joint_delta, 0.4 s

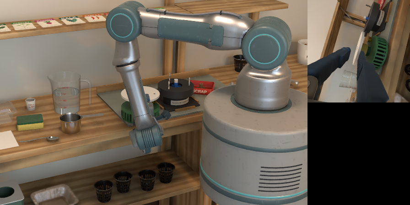R joints -63 82 115 68 -96 -75, 433 286 100, 100 -8 -1, -1 0 -100, 24. Torso joints 326. Base. Camera -1252 515 867, 90 -14 -41, -15 -99 2

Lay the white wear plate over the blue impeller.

R546506478448497483500 B500500500
